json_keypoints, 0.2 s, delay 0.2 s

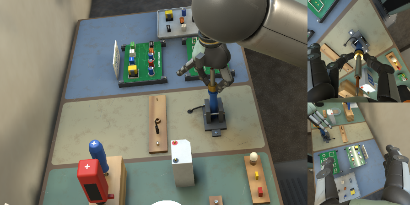R 476 -393 1140, 36 65 -67, 93 -33 17, 126, tips 0 -75 145, 23 74 147, 0 74 147, -23 74 147. L 337 -22 957, 0 -4 -100, -67 74 -3, 19, tips 0 20 144, 23 -94 136, 0 -17 146, -23 -94 137. Camera 453 727 1692, 4 -70 -72, -99 8 -13
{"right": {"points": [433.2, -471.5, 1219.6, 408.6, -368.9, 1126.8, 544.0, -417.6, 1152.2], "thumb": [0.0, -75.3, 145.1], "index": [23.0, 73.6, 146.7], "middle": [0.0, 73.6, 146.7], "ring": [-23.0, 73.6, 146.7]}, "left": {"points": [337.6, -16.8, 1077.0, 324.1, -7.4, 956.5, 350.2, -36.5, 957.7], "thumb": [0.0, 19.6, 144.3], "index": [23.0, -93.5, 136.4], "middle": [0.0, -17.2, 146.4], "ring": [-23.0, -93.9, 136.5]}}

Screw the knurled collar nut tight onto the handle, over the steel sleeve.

{"right": {"points": [433.0, -471.5, 1219.6, 408.5, -369.0, 1126.6, 543.9, -417.6, 1152.2]}, "left": {"points": [337.4, -17.3, 1076.4, 330.1, -11.7, 956.1, 342.3, -32.9, 956.9], "thumb": [0.0, 10.3, 141.3], "index": [23.0, -81.7, 143.3], "middle": [0.0, -1.2, 140.4], "ring": [-23.0, -84.7, 142.3]}}
